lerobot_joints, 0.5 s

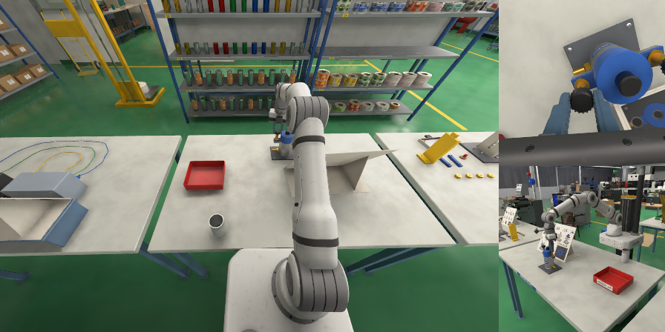R joints 1 53 58 0 69 -165, 763 -9 1035, 0 0 -100, -27 -96 0, 27. Torso joints 575. Base. Head 0 49. Camera 3 150 1604, 66 0 -75, 0 -100 0
{"j1.pos": 0.8, "j2.pos": 53.1, "j3.pos": 57.6, "j4.pos": 0.0, "j5.pos": 69.2, "j6.pos": -165.2, "grip.pos": 25, "t1.pos": 575.0, "forward.pos": 0.0, "left.pos": 0.0, "turn_left.pos": 0.0, "pan.pos": -0.1, "tilt.pos": 48.6}

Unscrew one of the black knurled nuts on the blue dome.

{"j1.pos": 1.0, "j2.pos": 52.9, "j3.pos": 57.9, "j4.pos": 0.3, "j5.pos": 69.1, "j6.pos": -113.0, "grip.pos": 38, "t1.pos": 575.0, "forward.pos": -0.1, "left.pos": 0.0, "turn_left.pos": 0.0, "pan.pos": -0.1, "tilt.pos": 48.6}
